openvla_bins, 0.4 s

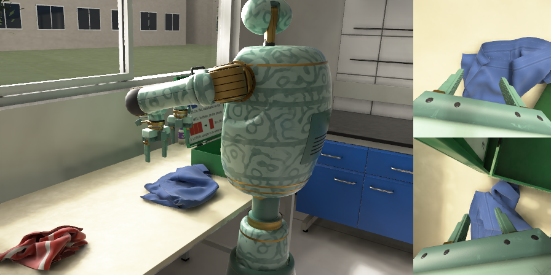R -123 18 1878, -2 96 26, 99 5 -12, 56. L -206 78 1640, -3 96 27, 64 -18 74, 80. Base. Camera 684, 3 -96 -27

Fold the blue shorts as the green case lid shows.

127 153 135 128 128 128 130 128 154 135 128 128 128 186 128 128 128
